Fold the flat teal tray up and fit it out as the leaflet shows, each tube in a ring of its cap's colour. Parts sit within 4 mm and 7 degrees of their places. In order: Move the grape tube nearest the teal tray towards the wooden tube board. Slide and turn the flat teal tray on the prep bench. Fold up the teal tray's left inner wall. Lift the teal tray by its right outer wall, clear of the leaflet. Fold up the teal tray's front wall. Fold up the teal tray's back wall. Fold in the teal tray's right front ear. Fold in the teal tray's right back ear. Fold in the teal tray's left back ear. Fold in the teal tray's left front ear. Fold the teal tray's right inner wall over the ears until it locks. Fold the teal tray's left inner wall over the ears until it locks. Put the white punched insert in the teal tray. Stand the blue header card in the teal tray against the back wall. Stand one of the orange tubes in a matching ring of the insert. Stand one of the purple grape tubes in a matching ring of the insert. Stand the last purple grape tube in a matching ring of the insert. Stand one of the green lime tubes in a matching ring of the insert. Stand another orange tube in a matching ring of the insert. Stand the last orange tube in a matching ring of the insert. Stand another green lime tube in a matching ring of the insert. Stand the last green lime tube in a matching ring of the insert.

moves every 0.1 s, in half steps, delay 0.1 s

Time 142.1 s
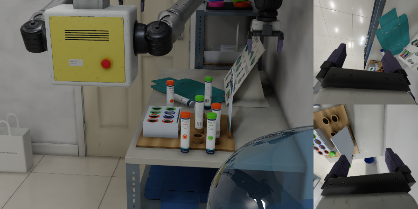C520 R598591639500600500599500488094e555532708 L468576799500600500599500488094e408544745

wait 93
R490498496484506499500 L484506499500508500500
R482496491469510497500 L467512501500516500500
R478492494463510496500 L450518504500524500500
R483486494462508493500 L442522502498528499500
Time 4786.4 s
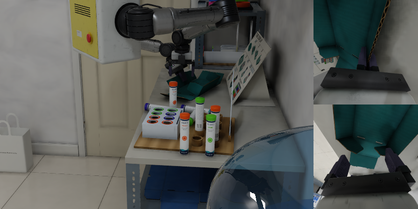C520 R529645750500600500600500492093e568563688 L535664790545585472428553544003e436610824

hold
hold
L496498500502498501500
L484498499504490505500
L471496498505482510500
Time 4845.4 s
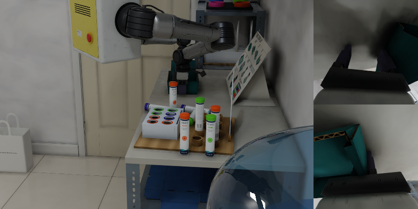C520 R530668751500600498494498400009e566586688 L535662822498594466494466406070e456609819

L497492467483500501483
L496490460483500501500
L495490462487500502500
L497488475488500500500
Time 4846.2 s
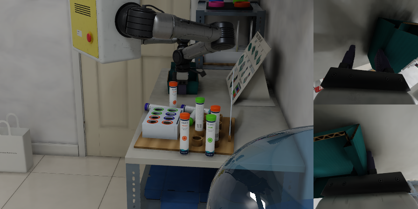C520 R530668751500600498494498400009e566586688 L534655814497587451495450413052e456609819

L497474475
L494486461
L495494452
L496498453
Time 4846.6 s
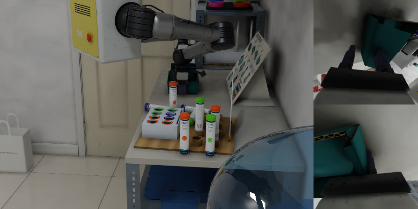C520 R530668751500600498494498400009e566586688 L533651806497587450495450413052e454609820

L497500463
L497502479
L498502492
hold
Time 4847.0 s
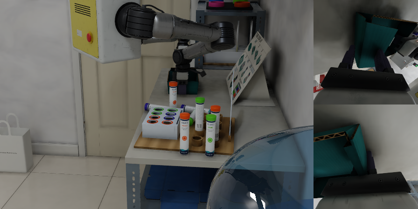C520 R530668751500600498494498400009e566586688 L533651801496587450495450414053e453611819

hold
hold
L498504485
L496508472501500498500
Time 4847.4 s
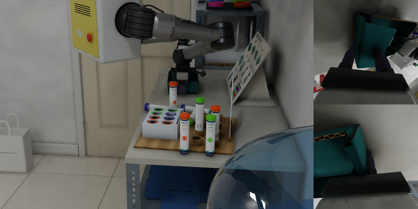C520 R530668751500600498494498400009e566586688 L533651800497587450495450414052e453611819

L495518474508500498500
L496528483516500501497
L498532492524500499500
L499530497532500498494
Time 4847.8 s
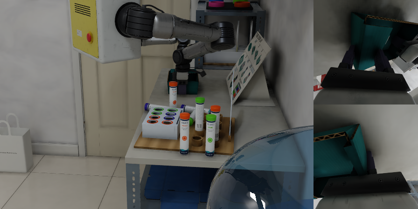C520 R530668751500600498494498400009e566586688 L533656796498592460494460409053e452613818

L496528502536500499500
L497528501536500499495
L497528501534500498500
L497530501533502499494
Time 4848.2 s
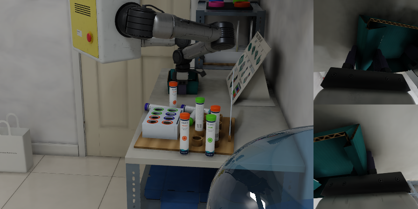C520 R530668751500600499494498400009e566586688 L533661797499599486494486401043e453612818

L494524506530500505500
L490520505525500513495
L485508509522500521500
L481498512521498527494
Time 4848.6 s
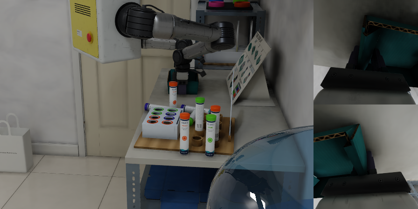C520 R530668751500600499494498400009e566586688 L532665798491599506494506400034e457612817

L481490512522496530500
L481488512522496530493e537482493
L481488512522496530500e537474497
L482488510519496526500e536470499
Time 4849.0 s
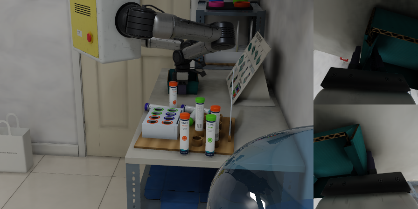C520 R530668751500600499495499400009e566586687 L528663801471594520494519402027e464609815

L488492509514496516500e522480499
hold
hold
L495498504502500501490
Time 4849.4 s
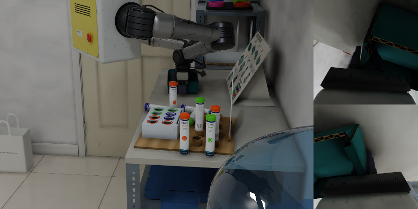C520 R530668751500600499495499400009e566586688 L527662801464590524494523403026e467606815

R499520494 L496498502502500501490
L498498503502500501490
hold
L497500501503502499496
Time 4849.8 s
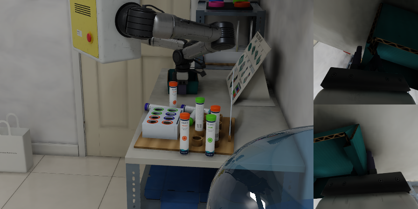C520 R530668751500600500495500400009e566586687 L527662802464590523494522403022e467606815

L496500502
L496504502e504488505
L496510502504500500500e507486504
L496518502e506492501
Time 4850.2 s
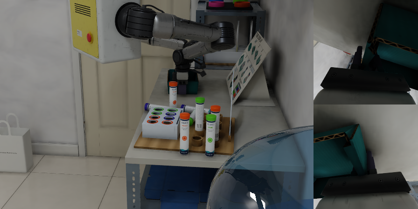C520 R530668751500600498495498400009e566586688 L527662802464590523494523403021e467604816

L496524502
L494530501
L494534499
L492538497
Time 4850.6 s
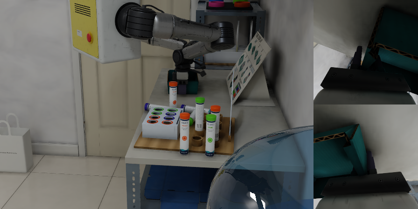C520 R530668751500600498495498400009e566586688 L528664803468591525494524403022e467604816

hold
L489532495499498513510
L489530495499496513507
hold
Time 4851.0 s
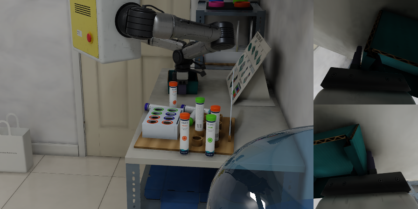C520 R530668751500600498495498400009e566586688 L528665803470592525493525403025e467605816

hold
hold
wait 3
R500514496 L489518495
R499508497 L489508498
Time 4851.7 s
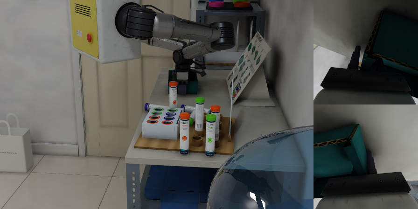C520 R530668751500600498495498400009e566586688 L528665803469592525494525403029e467605816

R501504498 L489502498
R502498501498504499516 L490498501
Re499490506 L492498502
hold
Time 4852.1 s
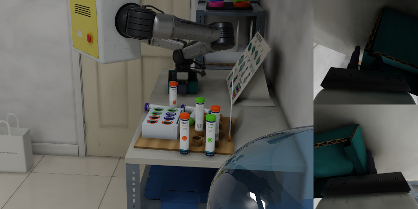C520 R530668751500600498495498400010e566585688 L527664803466591525494524403030e467604816

hold
hold
hold
R500498500 L500500500
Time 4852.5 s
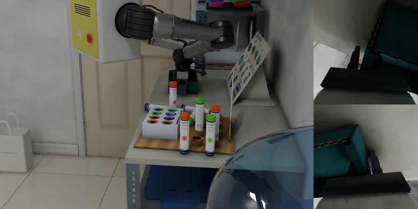C520 R530668751500600498494498400025e565585689 L527664803465590525494524403030e467604816

R500480500 L500482500e505478508
R500458500 L500460500e507456516
R502438501 L502436501e508438521
R500428500 L502426501e507430523
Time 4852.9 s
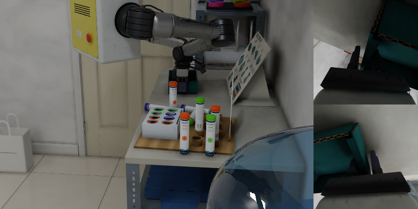C520 R530661751500600497493497400025e567579688 L527658803464590525494524403030e469596819

R500436500 L500436500e507436519
R500454500 L500454500e507450511
R498478499 L498476499e504474505
R498494499 Le502490501
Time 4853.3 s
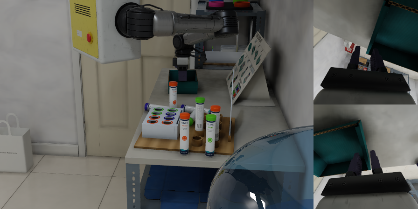C520 R530649751500600498493498400025e568573687 L527645803464590525493524403030e470585822

hold
hold
hold
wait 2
L503502499
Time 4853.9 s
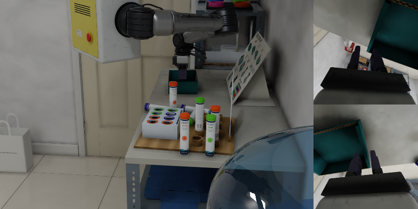C520 R530649751500600497493497400025e568573687 L527645803464590525494524403030e470585822

hold
hold
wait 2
R500492500e500494500 L500492500e500492500
R500478500e500480500 L500478500e500478500
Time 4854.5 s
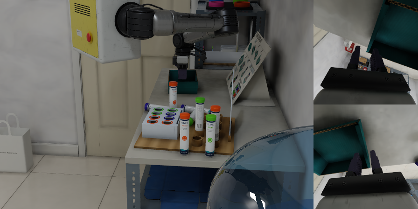C520 R530649751500600497493497400025e568572687 L527645803464590525493524403030e470585822

R502464501e500464500 L502462501e500462500
R502452501e500454500 L502450501e499454502
R500448500e501454498 L500448500e499454502
R500452500e501456498 L498454499e499456502
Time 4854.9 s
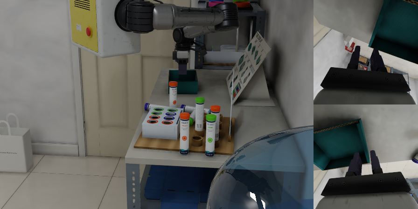C520 R530640751500600497493497400025e569563687 L527636803464590525494524403030e470576822

R500460500e500460500 L500460500e500460500
R500462500e500460500 L500460500e500462500
R500462500e500462500 L500462500e500462500
R500464500e500464500 L500464500e500462500
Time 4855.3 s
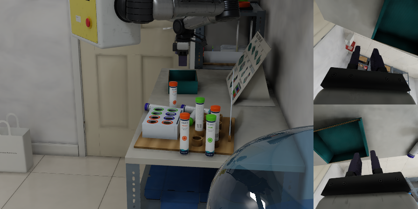C520 R530630751500600497493497400025e569554687 L527627803464590525494524403030e470567822

R500464500e500464500 L500464500e500464500
R500468500e499466502 L500468500e501466498
R500478500e499472502 L500478500e501472498
Le501486498
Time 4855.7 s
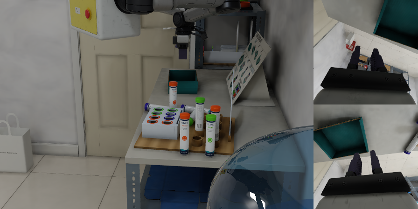C520 R530623751500600497493497400025e568547687 L527620803464590525494524403030e470559822

hold
hold
hold
hold
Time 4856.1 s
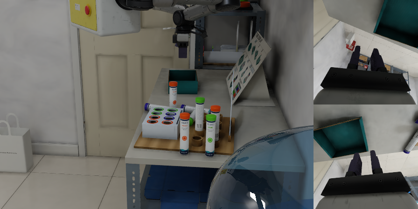C520 R530623751500600497493497400025e568547687 L527619803464590525494524403030e470559822

L500500500 B499498498
B495493492
B487484482
B480474471
B474465462
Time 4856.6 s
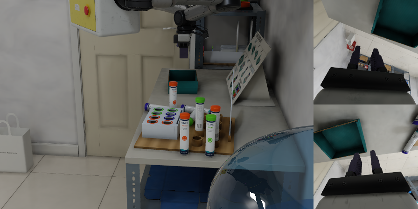C520 R531622743500600498490498401025e567547673 L531619795465590526490524403030e476559812

B469458454
B467451448
B467446444
B468443443
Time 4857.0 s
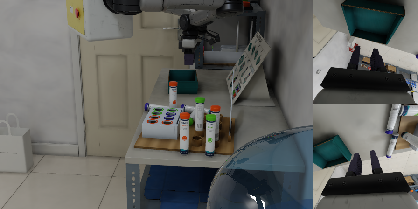C520 R537623707500600497476497403025e562547630 L543619758469590531476524406030e493559782

B471443444
B475445447
B480450451
B484456458
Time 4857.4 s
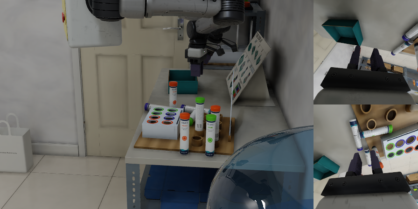C520 R540623663499600497460497408025e554547585 L555619712474590535461524411030e510559746

B489465467
B494476477
B497487488
hold
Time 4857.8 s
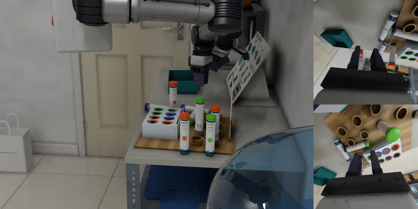C520 R541623639499600497452497413025e549547564 L561619687478590538453524415030e517559728

hold
hold
hold
hold
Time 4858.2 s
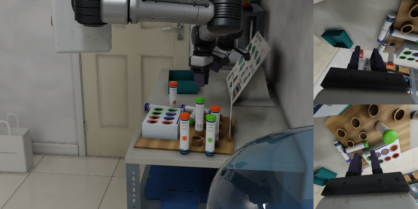C520 R541623639499600498452497413025e549547565 L561619688478590538453524415030e517559728

hold
hold
R506500478 L486504489501510503500e504490498
R512498454 L468508476501520506503e509482494
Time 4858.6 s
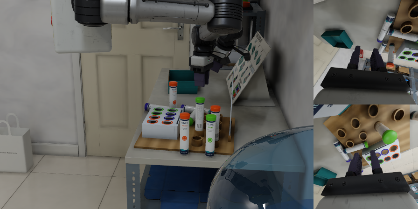C520 R542623638499600498452497413025e549546563 L559620687478590539451524416030e517558728

R518498426 L457510464502528508500e511486490
R523498410 L450512460504532509505e510494487
R523498402 L448512458504532509500e512494484
R525498398 L446512457504534509500e515492479
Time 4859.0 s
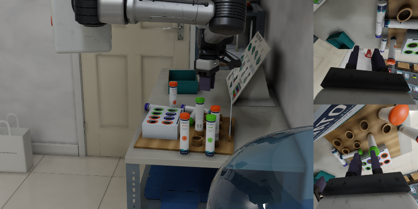C520 R546622619499600498452498413025e548544545 L549622678482588545432522430035e520556725

R526498396500500500500 L447512460504534509500e519488474
R526496396 L448510458503534511503e524478465
R525498398500500500500 L448512458503532511500e522486464
R525498398 L448512458504532509500
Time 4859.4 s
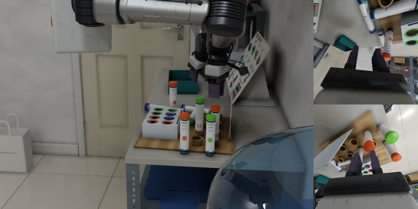C520 R552621597499600498452498412025e542541524 L538625669488585551415518451038e524553718

R525498398 L446514457504534509500
R525496398501500498500 L446512457503534511504
R526498396e452490418 L448512458503532511500
R526498396e450488429 L448514458504532509500e519508446
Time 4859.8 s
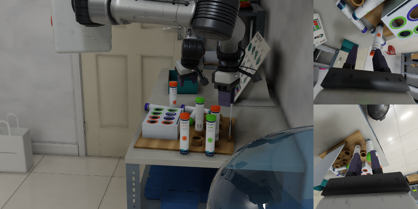C520 R557621575500600499452499412025e532539506 L526627660496583555404512474042e527557710

R525498398500500500500e448490435 L448514458504534509500e521504440
R525496398e448496440 L449512457504534509503
R525496398e448496444 L449512457503532511500
R525496398e449498450 L450514460503532511500
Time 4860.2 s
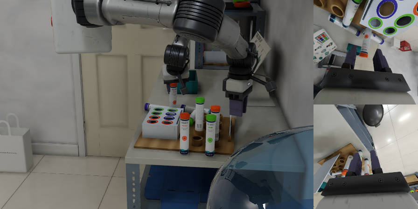C520 R562620552500600499452499412025e521538492 L515630651504582557400506499045e531559697

R526498396e452498456 L457518464504530509500
R525498398500500500500e457498464 L464526471503526507500
R525498403 L477534481502516504500
R523498410 L489534491
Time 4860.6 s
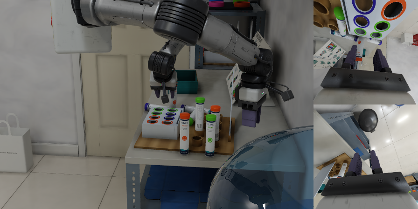C520 R568620530500600500452500412025e511538484 L507636645511581558402500518045e531565687

R518498429 L497520498
R513498452
R508500476501500498500 L500502500
hold
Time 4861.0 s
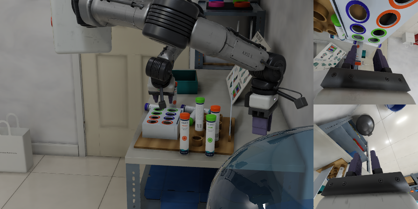C520 R571619519500600500452500412025e507539481 L506638644511581558402500518045e531567686

hold
hold
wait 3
L502498501
hold
